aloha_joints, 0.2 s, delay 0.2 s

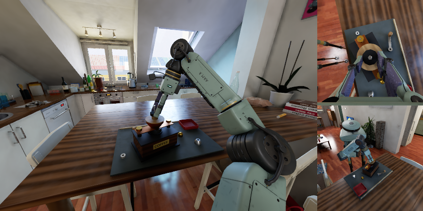R joints 36 114 -51 75 -53 116 -38, 658 121 182, -10 36 -93, 97 24 -1, 38. Torso joints 599. Base. Head 13 19. Camera 247 21 352, 92 21 -33, 22 -97 0
[0.620, 1.988, -0.892, 1.307, -0.922, 2.017, -0.670, 0.32, 0.599, 0.000, 0.000, 0.000, 0.226, 0.331]

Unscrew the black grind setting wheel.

[0.774, 2.068, -0.936, 1.451, -0.885, 1.829, -0.347, 0.41, 0.600, 0.000, 0.000, 0.000, 0.225, 0.331]
